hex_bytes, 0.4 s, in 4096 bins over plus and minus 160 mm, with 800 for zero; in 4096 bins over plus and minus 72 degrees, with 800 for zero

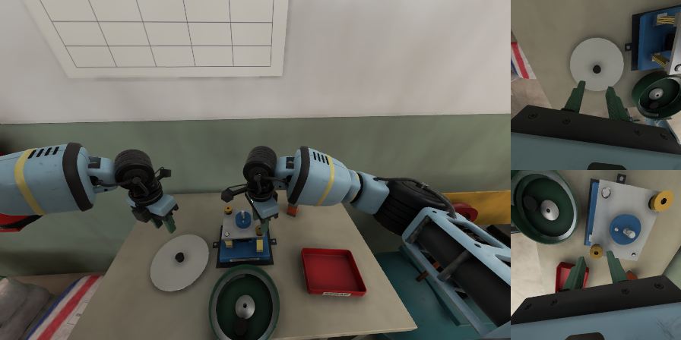R 14 431 313, 1 100 0, -43 1 90, 39. L -265 431 301, 0 100 0, 94 0 -33, 39. Base. Camera 623, 0 60 80, 100 0 0

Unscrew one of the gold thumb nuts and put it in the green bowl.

7F5807936800800800A61800800800800800800A60800800800
